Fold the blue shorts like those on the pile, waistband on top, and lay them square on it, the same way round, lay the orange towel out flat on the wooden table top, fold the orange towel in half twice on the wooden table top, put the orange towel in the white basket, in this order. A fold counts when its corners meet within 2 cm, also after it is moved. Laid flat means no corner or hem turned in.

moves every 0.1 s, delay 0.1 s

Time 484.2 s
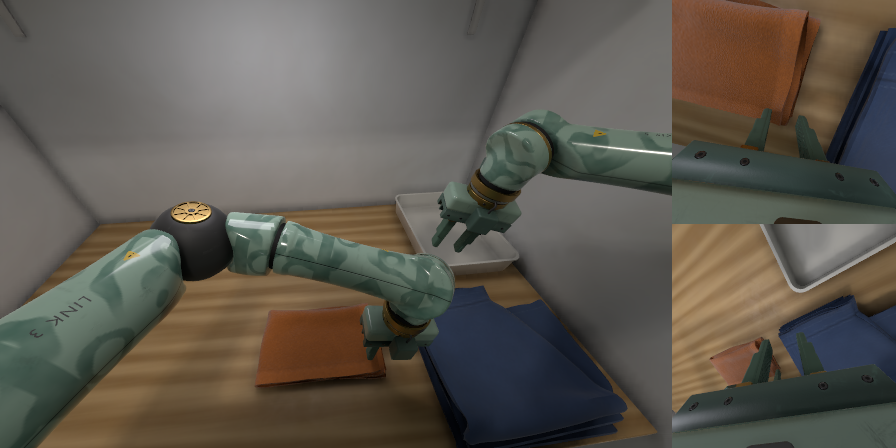C540 R555588337484598511597518486035e617527282 L522621301486599499599514508035e459551302 E500540

L498488499
L498491499
hold
L499499500
hold
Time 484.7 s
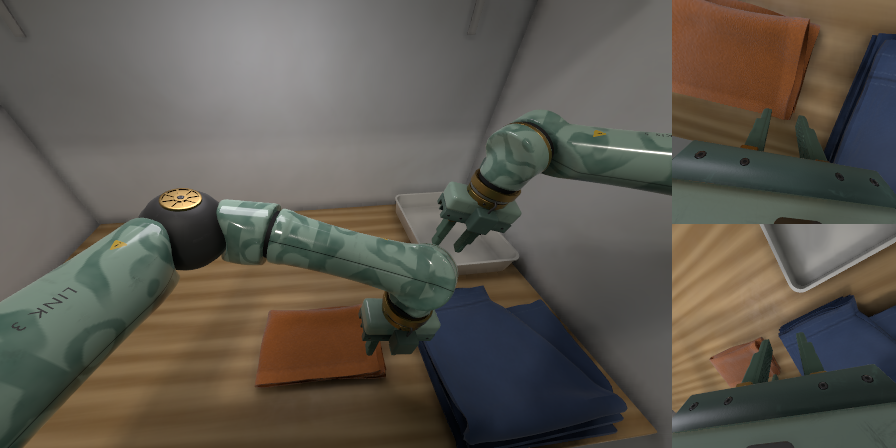C540 R555588337484598511597518486035e617527282 L521617301486599499599514508035e458547303 E500540

hold
L502502498
L504505496500500499500
L505508495
L505510494500500498500
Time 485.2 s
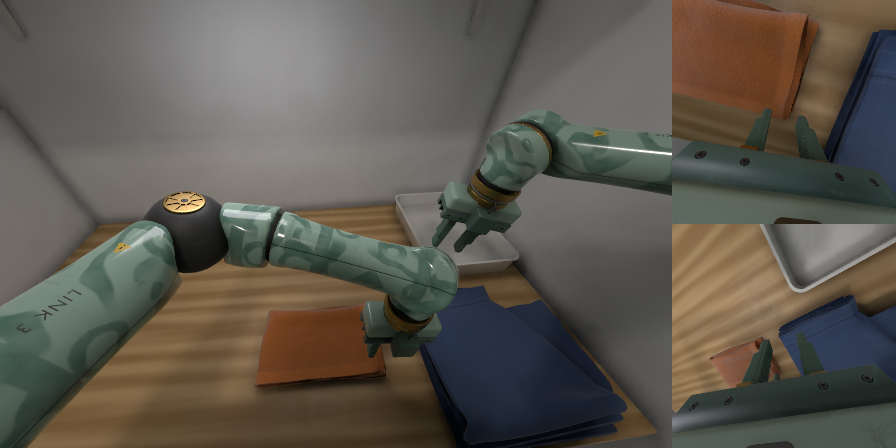C540 R555588337484598511597518486035e617527282 L522618300487599499599513508035e459548303 E500540

L506512494
L506512494501500498500
L505511496501500497500e499513498
L502510498
L501509499
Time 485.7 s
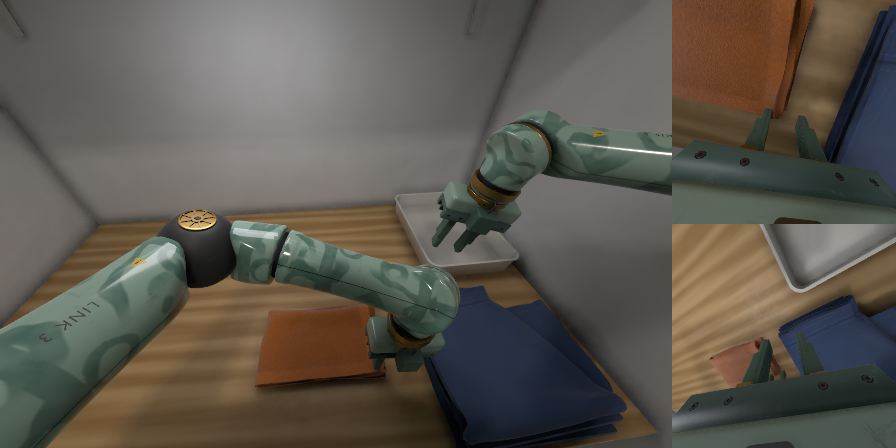C540 R555589338484598511597518486035e617527282 L525625298491600499599509508035e460553302 E500540

L501508499500500499500
L500507499
L499505499
L500504500
L500503500
